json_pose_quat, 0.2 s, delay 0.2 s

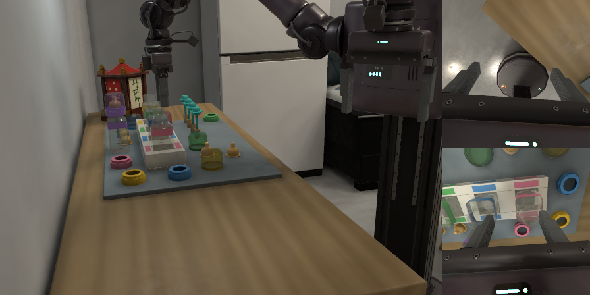R 438 -481 178, 1 0 -100, 60 80 0, 70. L 502 104 229, 0 0 -100, 0 -100 0, 110. Base. Camera 1180 332 384, -73 -61 -30, -63 77 -3
{"right": {"position": [0.438, -0.481, 0.178], "rotation": [0.003, 0.314, 0.950, 0.000], "gripper": 0.070}, "left": {"position": [0.502, 0.104, 0.229], "rotation": [0.001, -1.000, 0.000, 0.001], "gripper": 0.110}, "base": [0.000, 0.000, 0.000]}

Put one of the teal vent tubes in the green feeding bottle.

{"right": {"position": [0.351, -0.528, 0.170], "rotation": [0.002, 0.314, 0.950, 0.000]}, "left": {"position": [0.501, 0.103, 0.230]}}
